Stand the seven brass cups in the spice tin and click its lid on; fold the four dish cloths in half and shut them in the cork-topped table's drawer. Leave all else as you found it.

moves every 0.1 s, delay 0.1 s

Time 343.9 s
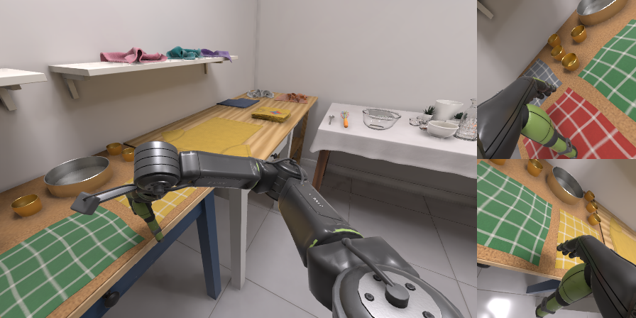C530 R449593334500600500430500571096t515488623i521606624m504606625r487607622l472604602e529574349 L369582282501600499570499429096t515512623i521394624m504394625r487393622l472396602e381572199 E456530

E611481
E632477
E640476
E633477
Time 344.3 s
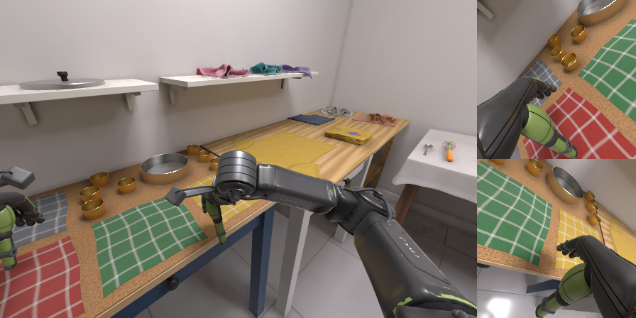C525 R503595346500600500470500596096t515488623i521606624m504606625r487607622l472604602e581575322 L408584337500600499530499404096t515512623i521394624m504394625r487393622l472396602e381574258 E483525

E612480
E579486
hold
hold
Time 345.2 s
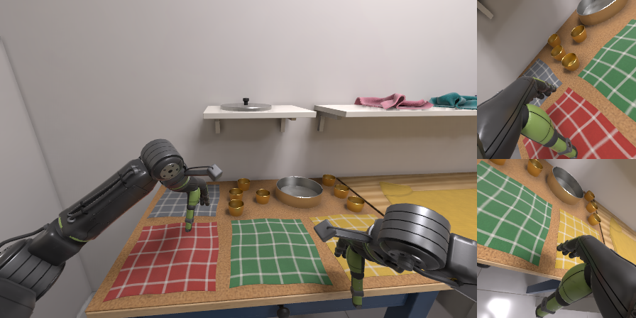C520 R559597331500600500520500598096t515488623i521606624m504606625r487607622l472604602e616577272 L471586368500600499480499402096t515512623i521394624m504394625r487393622l472396602e410576313 E512520

E498506
E493528
E485560
E477593
E471618
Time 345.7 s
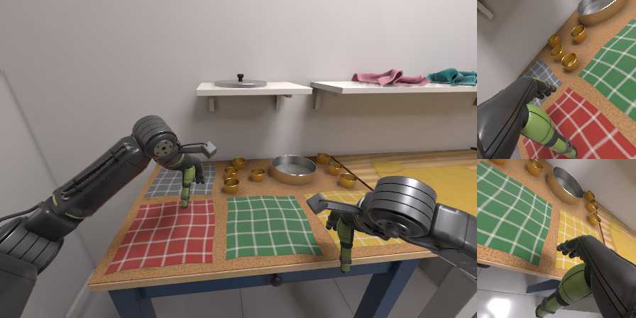C532 R554593334500600500515500599096t515488623i521606624m504606625r487607622l472604602e614573279 L464582367500600499485499401096t515512623i521394624m504394625r487393622l472396602e405572308 E509531

E468629
E469624
E475603
E483569
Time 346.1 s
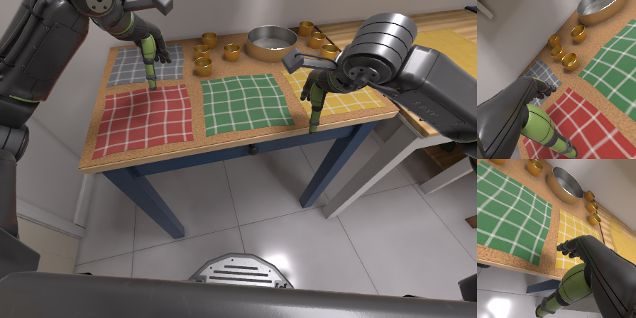C559 R540584344500600500502500600096t515488623i521606624m504606625r487607622l472604602e607564296 L448573365500600499497499400096t515512623i521394624m504394625r487393622l472396602e396563300 E502558

hold
hold
hold
hold
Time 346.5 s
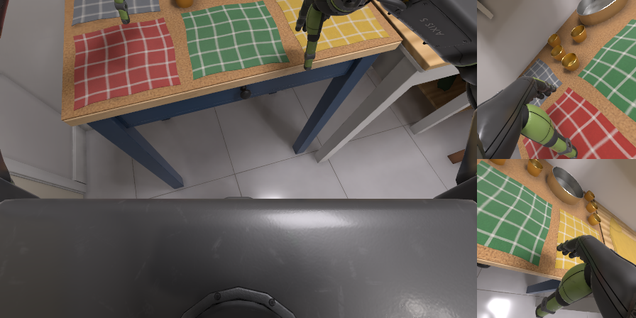C569 R535581348500600500498500600096t515488623i521606624m504606625r487607622l472604602e604561304 L442570365500600499502499400096t515512623i521394624m504394625r487393622l472396602e393560297 E500569

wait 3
E499488
E496462
E493429
E491405
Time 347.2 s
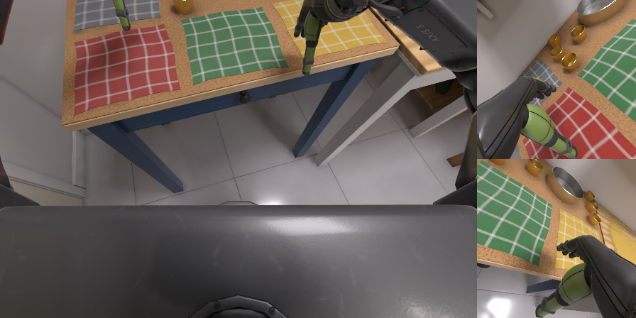C564 R535582347500600500497500600096t515488623i521606624m504606625r487607622l472604602e604563303 L441571363500600499503499400096t515512623i521394624m504394625r487393622l472396602e393561295 E499564

E490399
E492415
E495446
hold
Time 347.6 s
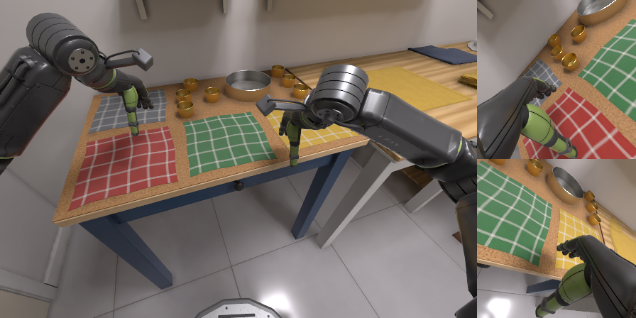C544 R531588344500600500494500600096t515488623i521606624m504606625r487607622l472604602e601569302 L437577357500600499506499400096t515512623i521394624m504394625r487393622l472396602e391568288 E497543

hold
hold
hold
hold
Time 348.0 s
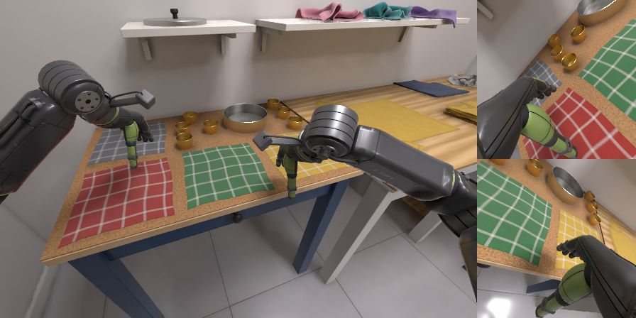C538 R530590343500600500493500600096t515488623i521606624m504606625r487607622l472604602e601571302 L436579356500600499507499400096t515512623i521394624m504394625r487393622l472396602e391569286 E497538

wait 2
B505496503
B513489508
B521482513
B529476518
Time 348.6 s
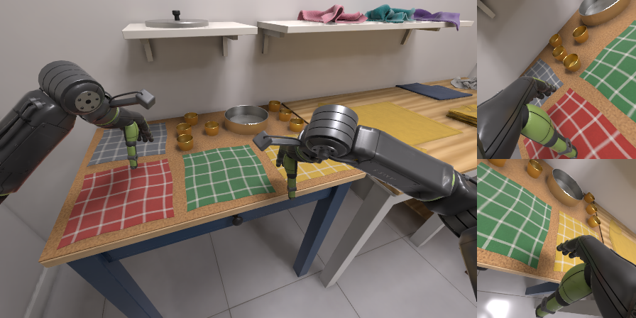C538 R531590344500600500493500600096t515488623i521606624m504606625r487607622l472604602e602571303 L436579357500600499507499400096t515512623i521394624m504394625r487393622l472396602e392570288 E497538

B537470522
B543465526
B547462529
B550459531
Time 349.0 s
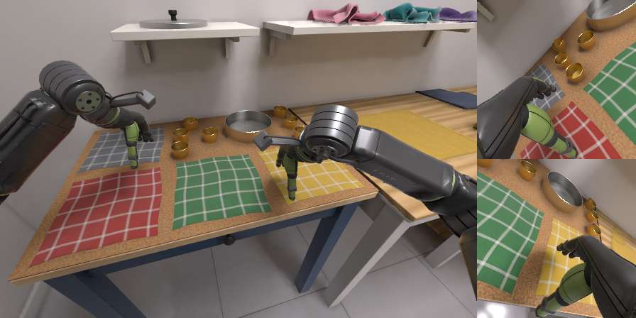C538 R530590344500600500493500600096t515488623i521606624m504606625r487607622l472604602e601571303 L436579357500600499507499400096t515512623i521394624m504394625r487393622l472396602e391569287 E497538

B552458532
B553458532
B552459532
B549460531
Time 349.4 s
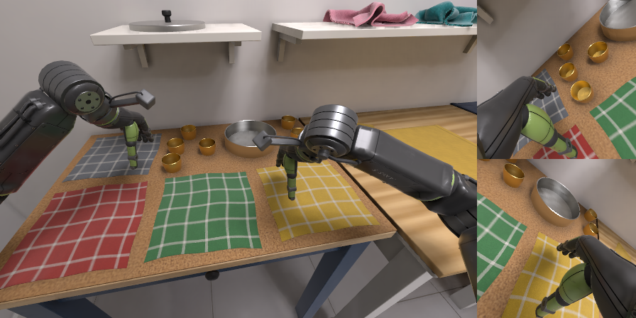C538 R530590344500600500493500600096t515488623i521606624m504606625r487607622l472604602e601571302 L436579356500600499507499400096t515512623i521394624m504394625r487393622l472396602e391569287 E497538

B545463528
B540467524
B534472521
B527477517
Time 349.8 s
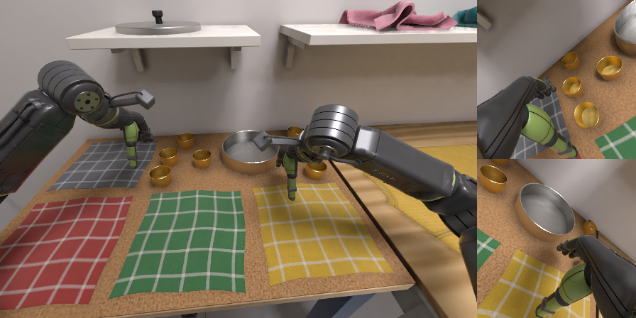C538 R530590343500600500493500600096t515488623i521606624m504606625r487607622l472604602e600571302 L436579356500600499507499400096t515512623i521394624m504394625r487393622l472396602e390569286 E497538

B519484512
B511491507
hold
hold
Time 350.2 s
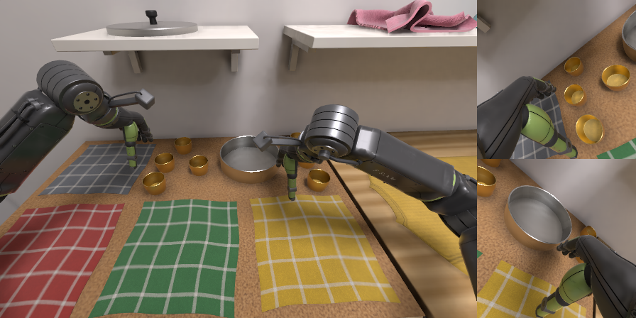C539 R530590343500600500493500600096t515488623i521606624m504606625r487607622l472604602e600571301 L436579356500600499507499400096t515512623i521394624m504394625r487393622l472396602e390569285 E497538

hold
hold
hold
hold
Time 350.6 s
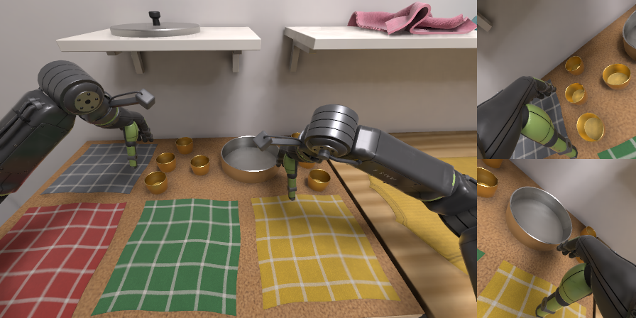C538 R530590344500600500493500600096t515488623i521606624m504606625r487607622l472604602e601571302 L436579356500600499507499400096t515512623i521394624m504394625r487393622l472396602e391569287 E497538

hold
hold
Rm500499500
Ri498500500m500488501r500494501l500499500
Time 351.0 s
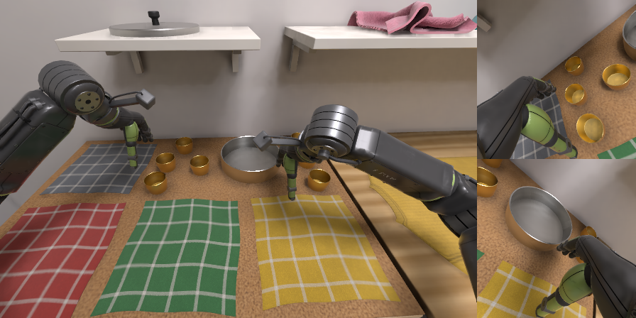C538 R530590343500600500493500600096t515488623i521606624m504606625r487607622l472604602e601571302 L436579356500600499507499400096t515512623i521394624m504394625r487393622l472396602e391569287 E497538

Ri496500500m500457488r500467498l502482507
Ri495500500m502442464r502438474l505451500
Rm502456455r502445453l507438474
Ri498500500m502480465r503469452l505456455
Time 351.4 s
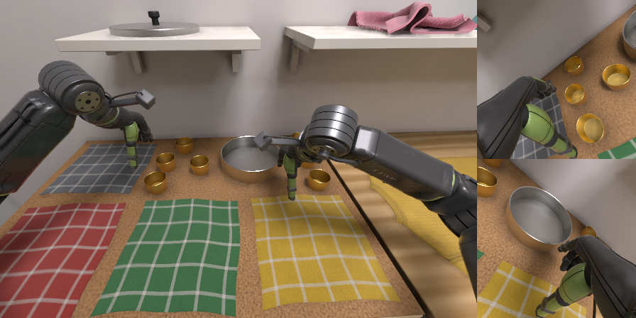C538 R530590343500600500493500600074t515488623i516605624m505548593r489547598l476555602e601571302 L436579356500600499507499400096t515512623i521394624m504394625r487393622l472396602e391569286 E497538

Rl503484459
Rm500498493l500499479
Rm500500495
Rm500500497r501500498l501500498
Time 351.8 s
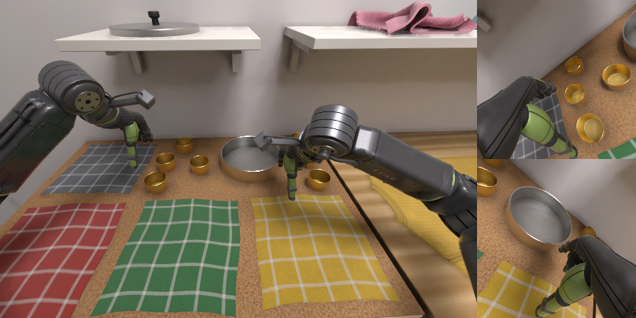C538 R530590343500600500493500600072t515488623i516605624m506544576r490539570l478539561e601571302 L436579356500600499507499400096t515512623i521394624m504394625r487393622l472396602e391569286 E497538

Rr501500498 Li498500500m500512501r500507501l500501500
Rr500500498 Li496500500m500543488r500533498l502518507
Rr500500498 Li495500500m502558464r502561474l505549500
Lm502544455r502555453l507563474
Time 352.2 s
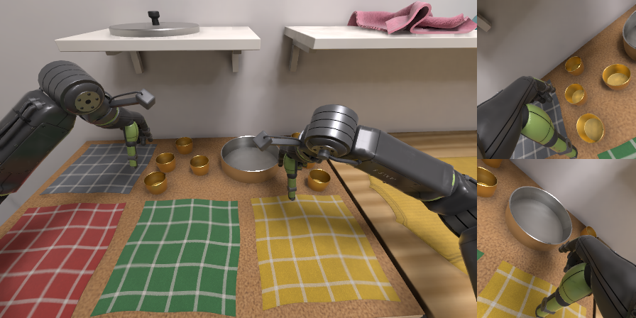C538 R530590343500600500493500600072t515488623i516605624m506544575r490539568l479539560e601571302 L436579356500600499507499400088t515512623i518395624m504424621r487415622l473406607e391569286 E497538

Li498500500m502520465r504531452l505544455
Rr500501499 Lr502508473l503515461
Lm500502493r500501491l501501482
Lm500501495r500500494l501500493
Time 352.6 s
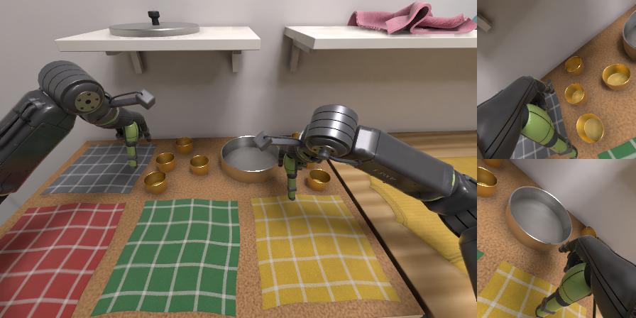C538 R530590343500600500493500600072t515488623i516605624m506544575r490540567l479539560e601571302 L436579356500600499507499400072t515512623i516395624m506456578r490461571l478461564e391569287 E497538

R502499500t500510501i500490501 Ll501500496
R506498502500500499500t500512501i500489501 Lr500499497
R512497504500499497500t500508501
R519496506501498495500t500505500i500496500
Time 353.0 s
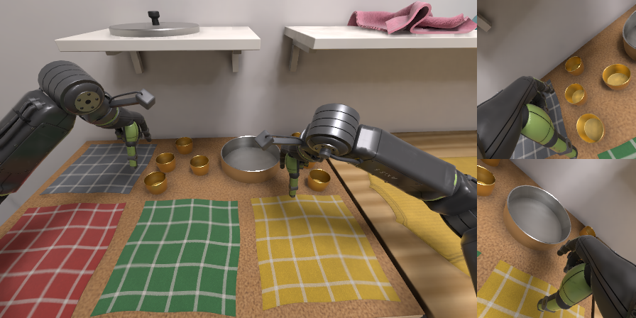C538 R533590345502600500493500600056t515498624i516595625m506544575r490540567l479539560e602570301 L436579356500600499507499400072t515512623i516395624m506457574r490460567l479461560e391569286 E497538

R525496509501498494500t500506501i500492501m500500499r500500499l500500499
R531497511501498493500t500503500i499498500
R533499512500497493500
R531501512500497493500
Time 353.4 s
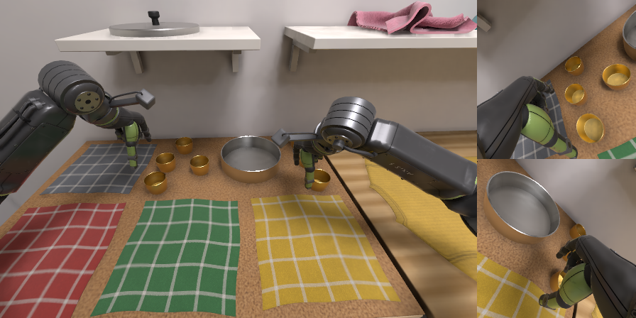C538 R543589349510599501490500599050t515502625i515590625m506544574r490540566l479539559e607568298 L436579356500600499507499400072t515512623i516395624m506457574r490460567l479461560e391569286 E497538

R527502510501498494500i500501500m500500501
R522502508501498495500
R517502506501498496500
R512501504
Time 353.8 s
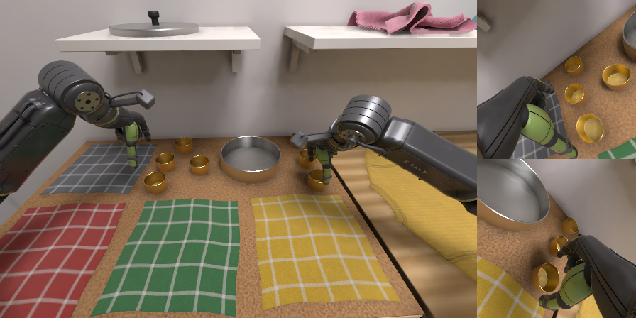C538 R555590354519598503486500599052t515502624i515592625m506544575r490540566l479539559e612567293 L436579356500600499507499400072t515512623i516395624m506457574r490460567l479461560e391569286 E497538

R507501502501499498500
hold
R500499500500500500500
hold
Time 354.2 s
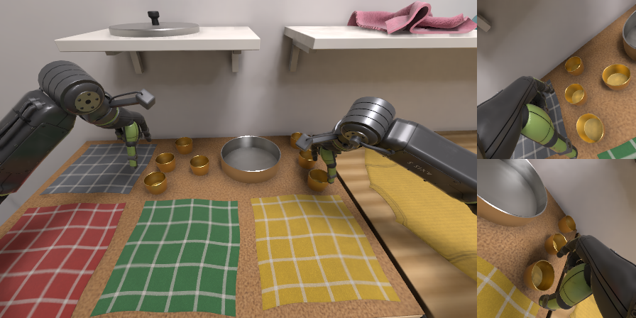C538 R557591355521598503485500599052t515502624i515592625m506544575r490540566l479539559e613567292 L436579356500600499507499400072t515512623i516395624m506457574r490460567l479461560e391569287 E497538

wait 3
R500498498
hold
R500498498
hold
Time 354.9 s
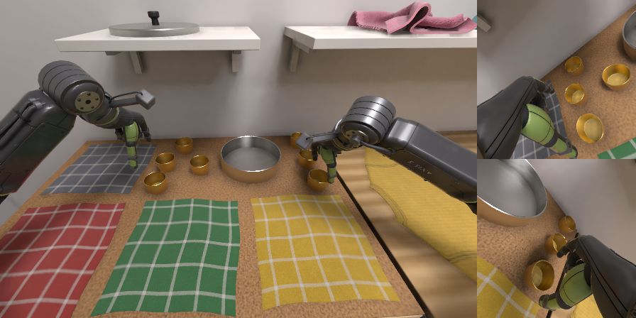C538 R557590354520598503485500599052t515502624i515592625m506544575r490540566l479539559e613567292 L436579356500600499507499400072t515512623i516395624m506457574r490460567l479461560e391569287 E497538

hold
R500504499
R499509499
R499513500
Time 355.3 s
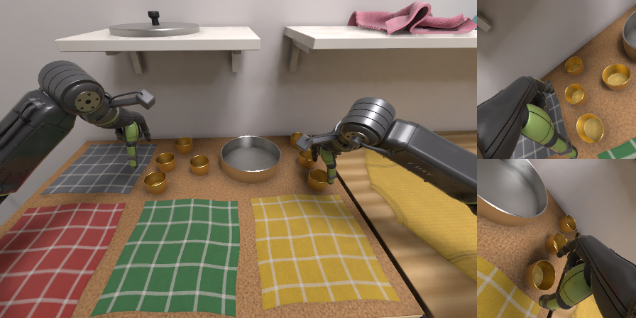C538 R557592354520598503485500599052t515502624i515592625m506544575r490540566l479539559e613568292 L436579356500600499507499400072t515512623i516395624m506457574r490460567l479461560e391569287 E497538

R499514500
R500512500
R500509499
R500504499
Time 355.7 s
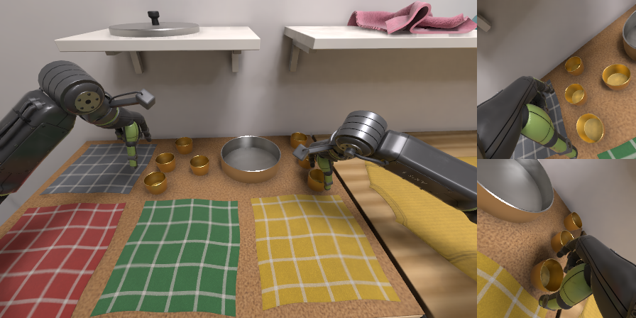C538 R557597355520598503485500599052t515502624i515592625m506544575r490540566l479539559e614570291 L436579356500600499507499400072t515512623i516395624m506457574r490460567l479461560e391569286 E497538

hold
hold
Rt500505500i500494500
hold
Ri500494500
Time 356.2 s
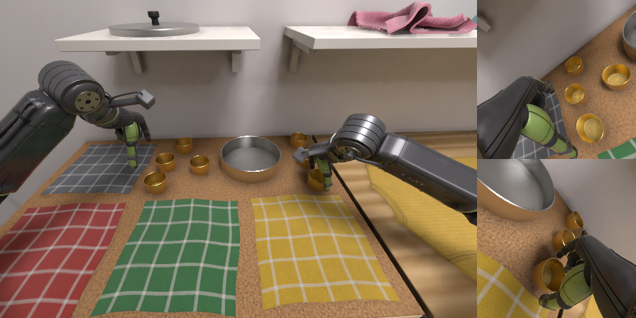C538 R557598355520598503485500599046t515505624i515588625m506544575r490540566l479539559e614570291 L436579356500600499507499400072t515512623i516395624m506457574r490460567l479461560e391569287 E497538

Rt500504500i500494500
Rt500504500i500494500
Rt500504500i500495500
Rt500504500i500495500
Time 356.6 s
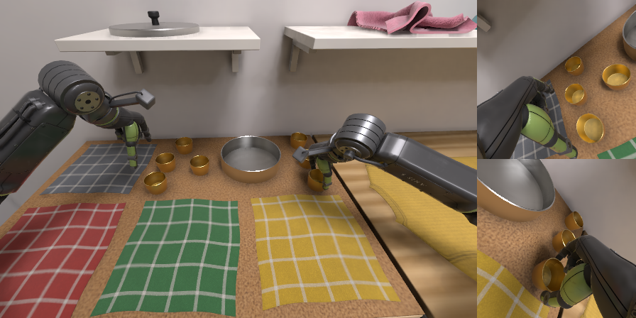C538 R557598355520598503485500599038t515509624i515581625m506544575r490540566l479539559e614570291 L436579356500600499507499400072t515512623i516395624m506457574r490460567l479461560e391569287 E497538

Rt500504500i500495500
Rt500501500i500498500
Rt500507500i501493500m500500498r500500499l500500499
Rt500513499i501487499m500500497r500500497l500500497
Rt501515499i502486498l501500497
Rt501516499i501485498m500500497r500500497
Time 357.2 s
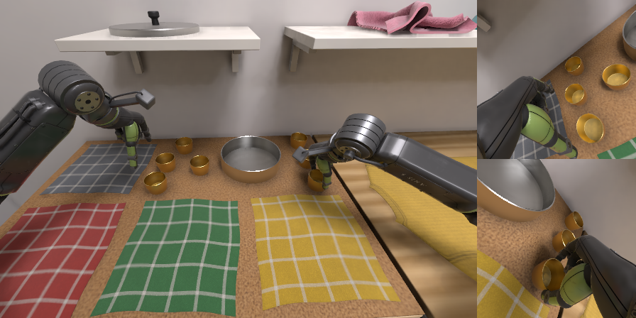C538 R557598355520598503485500599036t515510625i515579625m506544573r490540565l479539558e614570291 L436579356500600499507499400072t515512623i516395624m506457574r490460567l479461560e391569287 E497538

Rt501516498m500500497r500500497l501501497
Rm500500497
Rm500500497r500500497l500500498
Rm501500497r500500497l500500498
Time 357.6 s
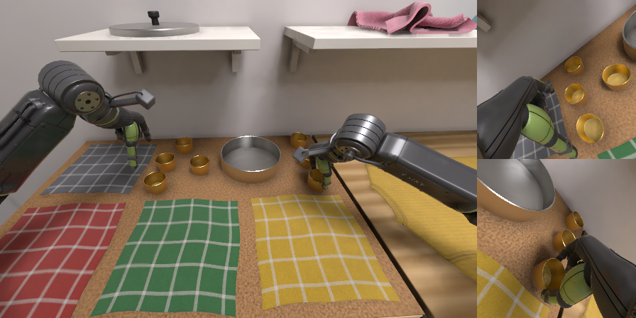C538 R557598355520598503485500599035t515511624i515579625m506544569r491540560l479540554e614570291 L436579356500600499507499400072t515512623i516395624m506457574r490460567l479461560e391569287 E497538

R500498499
R500494499i502484498m500500497r499501498l500501498
R499487499
R499479499m500500497l500501499
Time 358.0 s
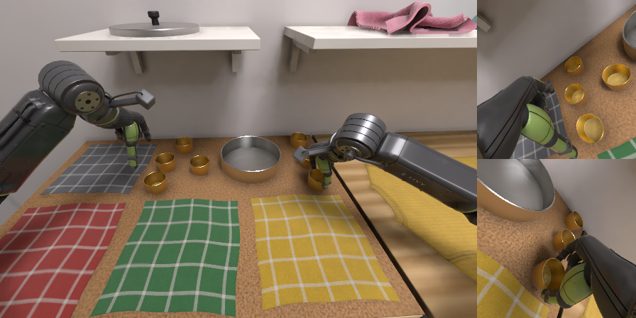C538 R557597355520598503485500599035t515512624i515579626m506544565r490540558l479540552e614570291 L436579356500600499507499400072t515512623i516395624m506457574r490460567l479461560e391569286 E497538

R499474500m500501498r500501499l500501499
R495472502
R490474504
R483481508r500502499l500501500
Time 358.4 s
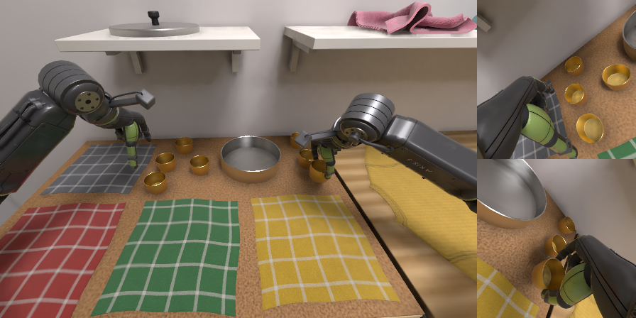C538 R556588355520598503485500599035t515512624i515579626m506545563r490541557l478541551e612566294 L436579356500600499507499400072t515512623i516395624m506457574r490460567l479461560e391569287 E497538

R476488512
R469494516
R463497519
R461499520
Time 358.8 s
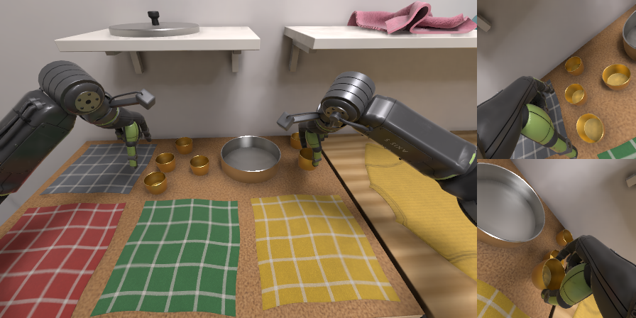C538 R544583361520598503485500599035t515511624i515579626m506545563r490543556l478542551e599563305 L436579356500600499507499400072t515512623i516395624m506457574r490460567l479461560e391569286 E497538

R461499520
R461499520e460497520
R461499520e460499517
R464499519501500500500
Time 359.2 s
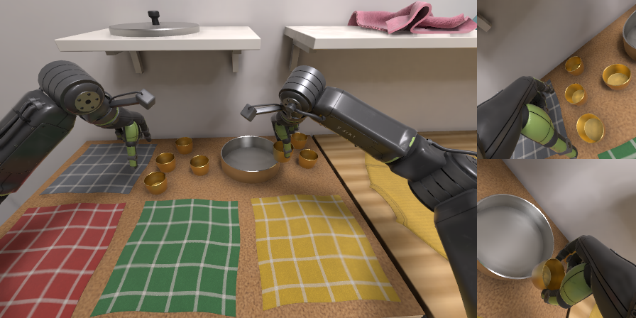C538 R529583369520598502485501599035t515512624i515579626m506545563r490543556l478542551e587561311 L436579356500600499507499400072t515512623i516395624m506457574r490460567l479461560e391569286 E497538

R468499517
R474501513
R479504510
R485509508501500500500
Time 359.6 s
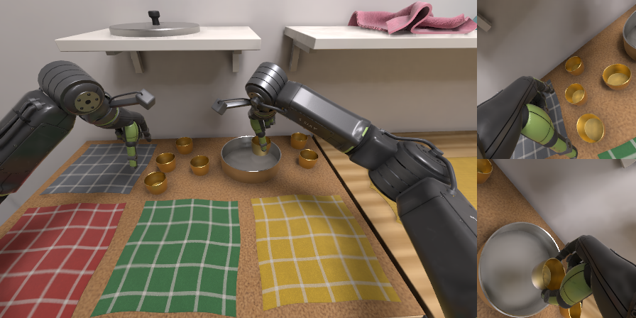C538 R514584377521598502485501599035t515512624i515579626m506545563r490543556l478542551e570560316 L436579356500600499507499400072t515512623i516395624m506457574r490460567l479461560e391569286 E497538

R490515506
R495519503
R499519500
R501515499
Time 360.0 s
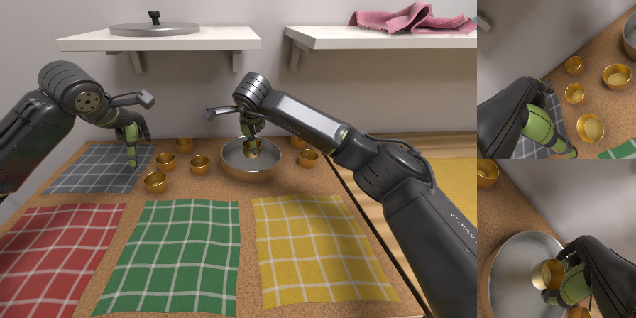C538 R510589380521598503485500599035t515512624i515579626m506545563r490543556l478542551e567562316 L436579356500600499507499400072t515512623i516395624m506457574r490460567l479461560e391569286 E497538

R501511499
R501505499
R501501499
hold
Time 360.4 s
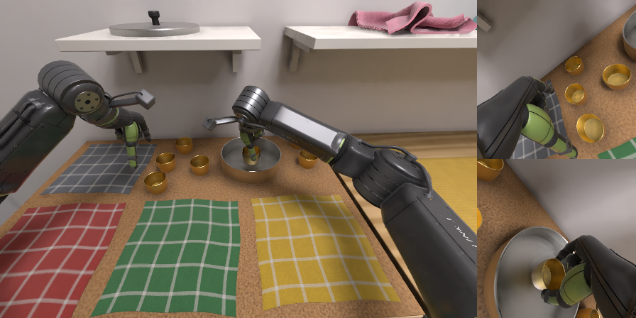C538 R510595380521598503485500599035t515512624i515579626m506545563r490543556l478542551e568565316 L436579356500600499507499400072t515512623i516395624m506457574r490459567l479461560e391569286 E497538

hold
hold
hold
R502498499
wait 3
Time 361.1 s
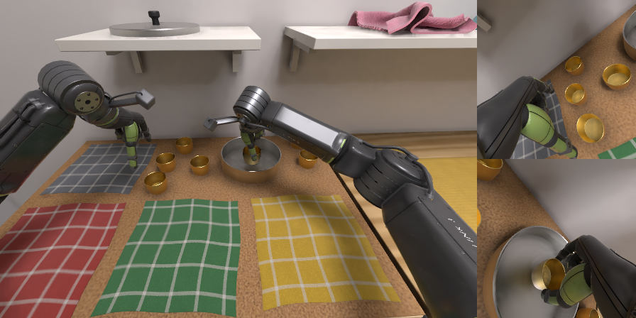C538 R510595380521598503485500599035t515512624i515579626m506545563r490543556l478542551e568565316 L436579356500600499507499400072t515512623i516395624m506457574r490460567l479461560e391569286 E497538

R501502499
R500506499
R500507499
R500506499
R501503499
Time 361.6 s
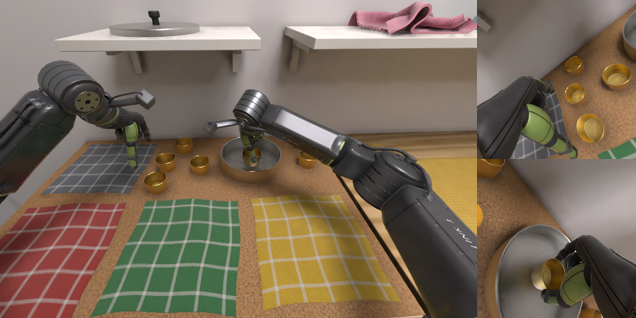C538 R510597380521598503485500599035t515512624i515579626m506545563r490543556l478542551e568566316 L436579356500600499507499400072t515512623i516395624m506457574r490460567l479461560e391569286 E497538

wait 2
Rt500511499i501488498
Rt500504500i500496500
Rt500499500i500501500
Rt500497500i500503500
Rt500495500i500505500
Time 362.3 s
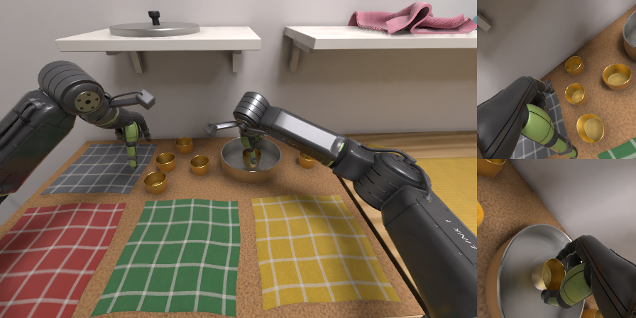C538 R510598380521598503485500599037t515510624i515579626m506545563r490543556l478542551e568566316 L436579356500600499507499400072t515512623i516395624m506457574r490460567l479461560e391569286 E497538

Rt500494500i500509500m500499505r500498504l501498503
Rt500497500i500506500m500498507r500499503l500499503
Rt500499500m500498508r500498507l500499504
Rt500501500m500500506l500499502
